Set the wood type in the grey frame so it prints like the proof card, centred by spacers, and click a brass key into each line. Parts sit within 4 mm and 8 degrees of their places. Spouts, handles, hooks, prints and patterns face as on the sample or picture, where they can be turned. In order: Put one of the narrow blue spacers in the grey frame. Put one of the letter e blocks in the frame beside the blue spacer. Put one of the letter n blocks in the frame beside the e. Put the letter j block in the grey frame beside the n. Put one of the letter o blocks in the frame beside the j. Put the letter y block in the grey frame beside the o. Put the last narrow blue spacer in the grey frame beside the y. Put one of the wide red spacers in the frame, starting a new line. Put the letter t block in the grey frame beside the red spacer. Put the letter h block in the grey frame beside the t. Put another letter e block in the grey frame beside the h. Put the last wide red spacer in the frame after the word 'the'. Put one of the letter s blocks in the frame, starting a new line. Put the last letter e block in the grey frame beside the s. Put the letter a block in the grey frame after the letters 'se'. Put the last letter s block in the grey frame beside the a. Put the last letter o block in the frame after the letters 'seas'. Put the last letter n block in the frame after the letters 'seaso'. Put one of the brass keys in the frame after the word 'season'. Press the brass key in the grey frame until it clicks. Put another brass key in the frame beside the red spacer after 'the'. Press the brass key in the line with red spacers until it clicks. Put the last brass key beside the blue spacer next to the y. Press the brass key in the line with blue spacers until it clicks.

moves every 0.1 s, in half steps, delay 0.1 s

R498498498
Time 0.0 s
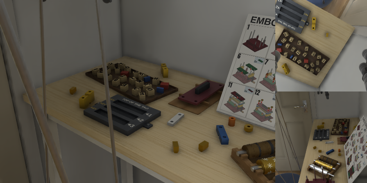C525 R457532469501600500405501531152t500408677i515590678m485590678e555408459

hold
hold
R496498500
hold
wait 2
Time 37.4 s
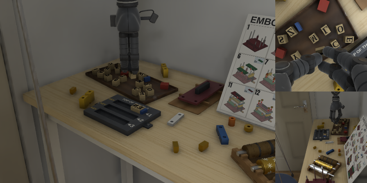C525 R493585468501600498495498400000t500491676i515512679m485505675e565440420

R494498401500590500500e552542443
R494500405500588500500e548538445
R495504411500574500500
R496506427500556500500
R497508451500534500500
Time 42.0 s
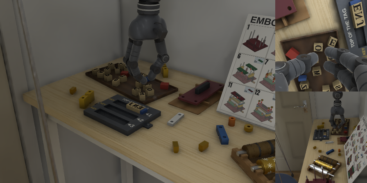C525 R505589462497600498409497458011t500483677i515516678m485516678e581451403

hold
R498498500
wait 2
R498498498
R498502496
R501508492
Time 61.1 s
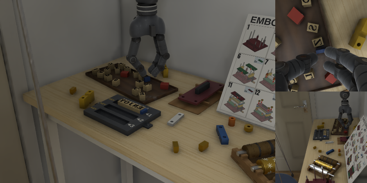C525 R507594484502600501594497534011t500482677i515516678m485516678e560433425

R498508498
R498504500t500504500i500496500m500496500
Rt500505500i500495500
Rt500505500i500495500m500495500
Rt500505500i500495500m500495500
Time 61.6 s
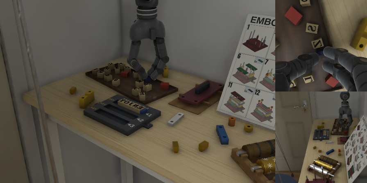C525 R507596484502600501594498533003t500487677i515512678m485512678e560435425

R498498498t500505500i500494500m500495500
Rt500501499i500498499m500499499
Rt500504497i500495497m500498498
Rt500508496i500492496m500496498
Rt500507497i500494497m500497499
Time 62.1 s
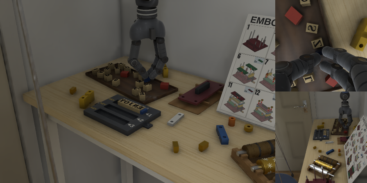C525 R507596484502600501594498533000t500489676i515511678m485507676e560435425

R498494498t500506498m500499500
R498488498t500506497
R498470500t500503499i500495498m500502501
R496454498500504500500
R488452485500530500500
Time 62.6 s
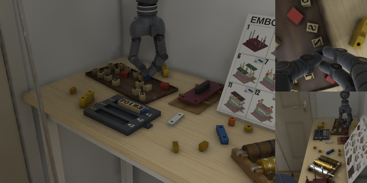C525 R507592484502600502594497533000t500490676i515512679m485507677e561433425

R479462468500558500500
R474478457500578502500t500504498
R471488455500588502500t500505497i500493497m500499499
R472494457500594502500t500506497m500498499
R472496459500596502500t500507497i500491497m500497499e516542478
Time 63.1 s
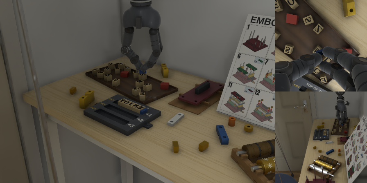C525 R501586475502600501596499472000t500490676i515512679m485507676e568435419

R476498461500594502500t500508497i500490496m500497499e514538479
R474498461498594502500t500509496
R476498461500594502500m500498499
R478498463500596500500
R476498463498596500500
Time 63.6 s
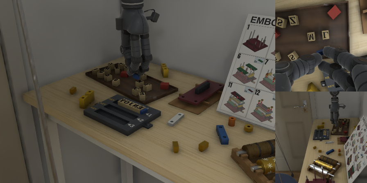C525 R495586464501600501532500405000t500491676i515513679m485505676e573448412

R474498463498594502500e508536481
R476498461500590502500e510532479
R476498459500590500500e508534479
R472500457498590500500e504538480
R470502457498588502500e502538480
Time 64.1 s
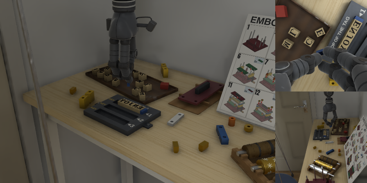C525 R489585455500600500458500409000t500491676i515513679m485505676e575455407

R472504461498576502500
R477508465498560500500
R486510476500538500500
R491510487500520500500
R494504495500508500500t500508497
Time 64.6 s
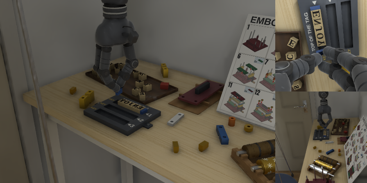C525 R484588446499600500416499445000t500491676i515513679m485505676e575464403

Rt500504498i500492497m500501500
Rt500502499i500494498m500503501
hold
R500500498500504500500
R500508500500518500500
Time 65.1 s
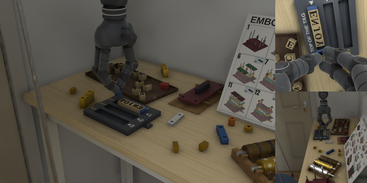C525 R484589446499600500415499447000t500490676i515512679m485507676e575465403

R500514502502526500500
R500516500
R500514498
R498510498500500500500
R496506498
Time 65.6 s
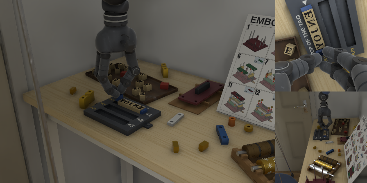C525 R485593446499600501410499457000t500490676i515512679m485507677e575468401

R494502495
R494502495
R496502496
R500504496
R502504498
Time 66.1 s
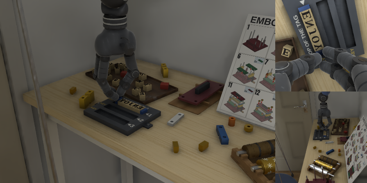C525 R484594445499600500410499457000t500490676i515512679m485507677e575469401

R500504498
hold
hold
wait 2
Rt500500499i500498498m500503500
Rt500496500i500502499m500506501
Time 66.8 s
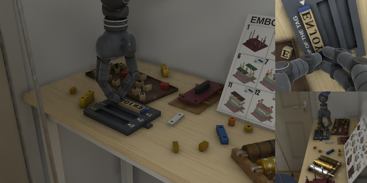C525 R484595445499600501410499457000t500489676i515512679m485508677e575470400

Rt500493501i500504500m500508502
Ri500504500m500506501
hold
R498496500
R498488500
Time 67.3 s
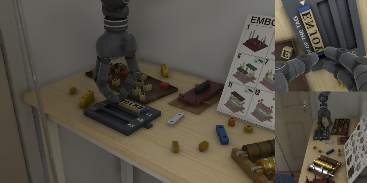C525 R485595445499600501410499457010t500483677i515515678m485516678e575470400

R502480502500498500500
R515474514500492500500
R533474530500478500500e516466502
R561482553498458500500e518458504
R581490573498440500500e517454506
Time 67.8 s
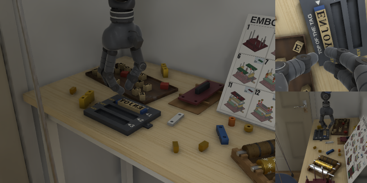C525 R492590452499600500418499443011t500483677i515516678m485516678e578463401

R590496580498432500500e511456509
R586496577500432500500e505458513
R574496566500444500500
R557496550500462498500
R537496532500478498500
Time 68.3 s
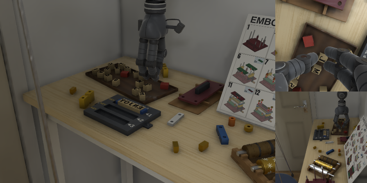C525 R513590470499600497458497409011t500483677i515516678m485516678e579453404

R520496518502490498500
R505496507502496500500
hold
R498498498
hold
hold
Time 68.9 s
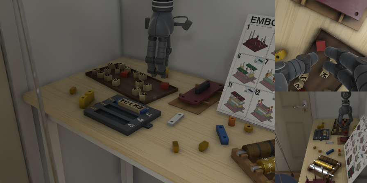C525 R516590473499600498462497407011t500483677i515516678m485516678e580452404

R498498500
R502506498
R505514494
R505518494
R502516496500500498500
R500516498
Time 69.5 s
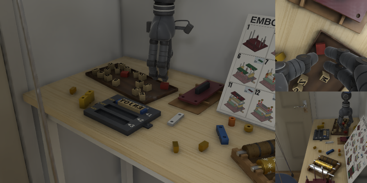C525 R517593472499600497462497407011t500483677i515516678m485516678e579453404

R498514498
R498508500
R498502500t500505500i500496500m500496500
R498500500i500495500
Rt500506500m500496500
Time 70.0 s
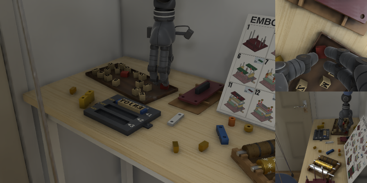C525 R517596472500600497462497407007t500485677i515514678m485514678e578456404

Rt500506500i500495500m500495500
Ri500495500
Ri500500499m500495500
Rt500504498i500496498m500499499
Rt500507496i500493497m500497498
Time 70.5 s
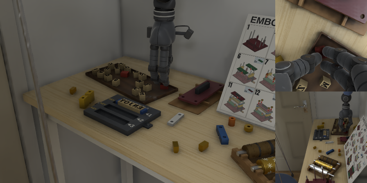C525 R518596472500600497462498407000t500491677i515513679m485508678e578455404

Rt500510495i500490496m500495497
R496496498
R496488498
R498470498i500489496
R496454496500502500500
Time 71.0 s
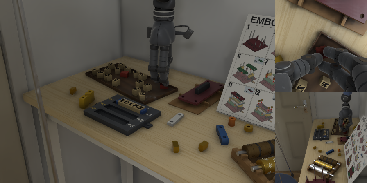C525 R517596472500600497462497407000t500492676i515513679m485505676e579455404

R486452476500508500500
R475460451500514500500e520486484
R458474423500524500500
R446486404500532500500
R441496391500538500500
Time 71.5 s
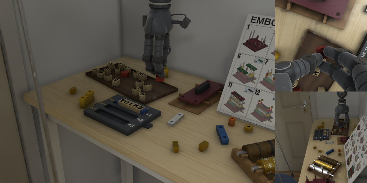C525 R511586460500600498450498413000t500492676i515514679m485505676e585453398

R441498393500540500500e513526473
R443500395500538500500
R446500402498534500500
R454504417498526500500
R464508438500516500500
